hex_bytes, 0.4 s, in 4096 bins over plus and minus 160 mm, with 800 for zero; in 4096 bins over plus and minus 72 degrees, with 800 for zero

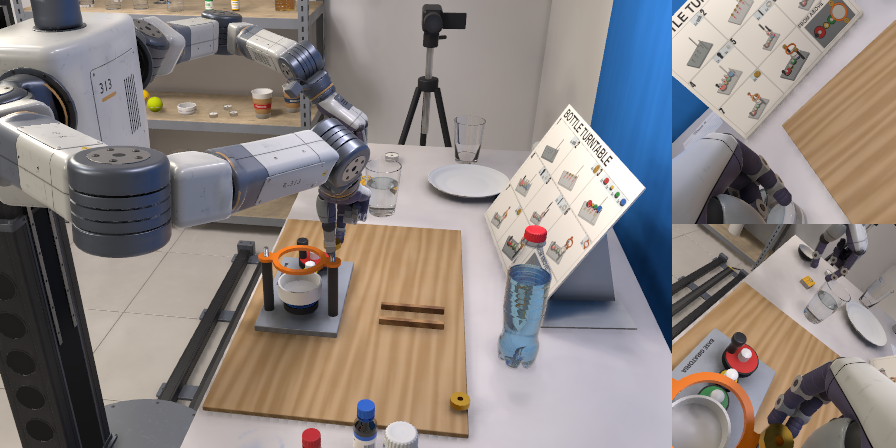R -6 525 943, -2 100 0, 14 0 99, 21, tips 15 29 124, 24 65 125, 6 64 125, -10 43 56, -22 42 51. L 24 537 1322, 0 100 0, -96 0 28, 14, tips 15 -26 124, 15 -68 126, 6 -43 74, -9 -40 66, -21 -39 59. Camera 689, 0 46 89, 100 0 0

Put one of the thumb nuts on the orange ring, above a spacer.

7F87FB8717FD816800F0D800800800800800800800800800800800800800800800801800800800800800D97800800800800800800800800800800800800800800800
